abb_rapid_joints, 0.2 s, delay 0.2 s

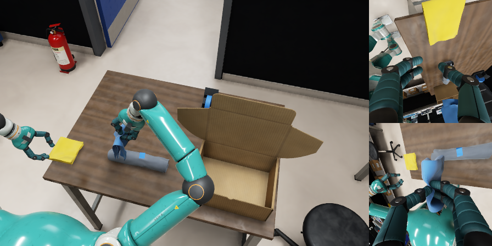R joints 153 81 -83 96 -42 90 -29, 451 -146 310, 3 46 -89, -7 -88 -46, 0, tips 0 -5 142, 12 8 145, -12 9 145. L joints 138 101 -84 130 -58 69 42, 409 182 153, 16 -43 -89, 94 -22 27, 31, tips 0 24 146, 12 -23 147, -12 -24 147. Torso joints 351. Base. Camera -97 -480 1184, 59 11 -80, 20 -98 1
T_ROB_R: MoveAbsJ [152.9,81.4,-83.2,95.6,-42.4,90.1,-29.1], vmax, fine, tool0;
T_ROB_R: g_MoveTo 0.0;
T_ROB_R: Set_thumb [0.0,-5.1,141.6];
T_ROB_R: Set_index [11.5,7.9,145.1];
T_ROB_R: Set_middle [-11.5,9.1,145.1];
T_ROB_L: MoveAbsJ [137.7,101.1,-83.7,129.8,-57.8,68.6,41.8], vmax, fine, tool0;
T_ROB_L: g_MoveTo 30.9;
T_ROB_L: Set_thumb [0.0,24.4,145.9];
T_ROB_L: Set_index [11.5,-23.5,146.5];
T_ROB_L: Set_middle [-11.5,-23.7,146.7];
Set_torso [350.8];
Set_base [0.0,0.0,0.0];

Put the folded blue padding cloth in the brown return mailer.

T_ROB_R: Set_thumb [0.0,11.1,132.4];
T_ROB_R: Set_index [11.5,-7.4,137.5];
T_ROB_R: Set_middle [-11.5,-7.1,137.3];
T_ROB_L: MoveAbsJ [130.2,112.0,-86.8,128.7,-53.2,57.7,13.8], vmax, fine, tool0;
T_ROB_L: g_MoveTo 37.5;
T_ROB_L: Set_thumb [0.0,27.7,145.9];
T_ROB_L: Set_index [11.5,-26.0,146.5];
T_ROB_L: Set_middle [-11.5,-26.3,146.7];
Set_base [-0.1,0.1,0.0];
